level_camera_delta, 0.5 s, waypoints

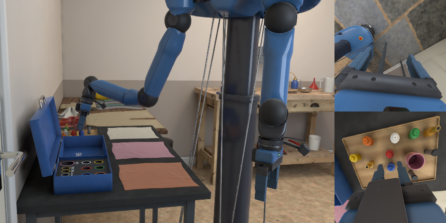R -425 394 1683, -24 97 -6, -23 0 97, 38. L 291 383 915, 0 100 0, -56 0 -83, 94. Base. Camera 455, 1 18 98, 100 -3 0

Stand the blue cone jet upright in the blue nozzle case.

R500527500501499500500 L500500500 B500500500
